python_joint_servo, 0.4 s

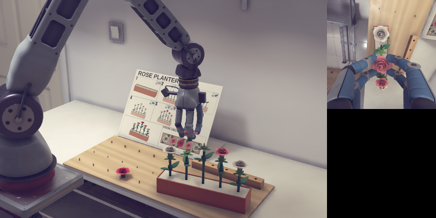R joints 34 25 115 -2 39 -43, 641 -285 235, 1 -4 -100, 98 19 1, 19, tips 19 -17 146, 18 18 145, -18 19 145, -18 -19 145. Torso joints 499. Base. Camera -416 -927 802, 76 53 -37, 57 -82 0
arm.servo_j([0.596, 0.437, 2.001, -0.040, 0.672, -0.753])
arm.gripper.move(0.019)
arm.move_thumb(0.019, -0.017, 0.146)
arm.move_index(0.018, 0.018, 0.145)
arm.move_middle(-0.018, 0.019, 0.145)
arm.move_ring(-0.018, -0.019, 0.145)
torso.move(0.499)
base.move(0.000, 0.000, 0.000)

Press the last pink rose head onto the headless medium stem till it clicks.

arm.servo_j([0.583, 0.460, 2.021, -0.044, 0.637, -0.737])
arm.gripper.move(0.004)
arm.move_thumb(0.018, -0.003, 0.140)
arm.move_index(0.019, -0.001, 0.137)
arm.move_middle(-0.017, 0.000, 0.138)
arm.move_ring(-0.017, 0.001, 0.137)
